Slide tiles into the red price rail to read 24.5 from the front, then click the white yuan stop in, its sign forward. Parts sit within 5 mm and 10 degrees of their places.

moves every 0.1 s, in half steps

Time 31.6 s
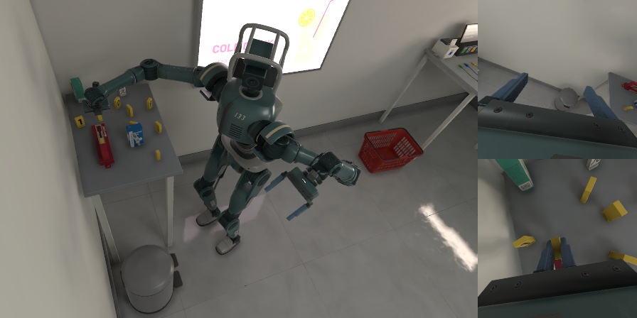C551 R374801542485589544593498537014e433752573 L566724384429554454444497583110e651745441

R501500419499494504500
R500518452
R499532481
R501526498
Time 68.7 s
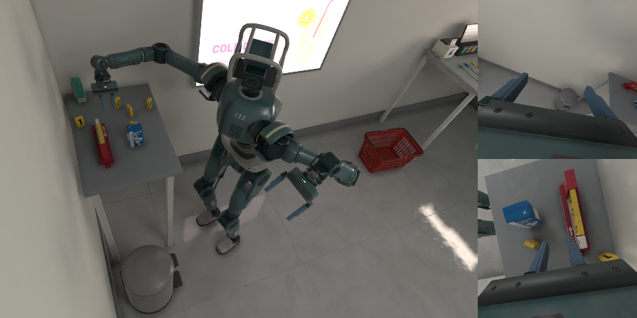C551 R392785532517590460408499460034e443744598 L566724384429554454444497583110e650746441

hold
hold
hold
hold
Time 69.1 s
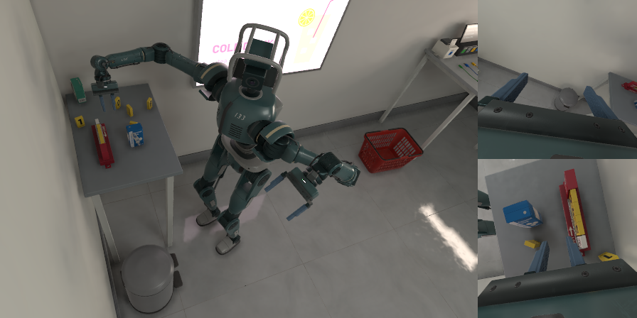C551 R392785532517590460408499460034e443744598 L566724384429554454444497583110e650746441

hold
hold
hold
hold
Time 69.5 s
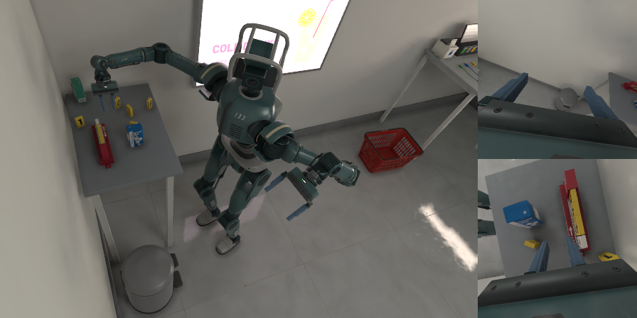C551 R392785532517590460408499460034e443744598 L566724384429554454444497583110e650746441

done
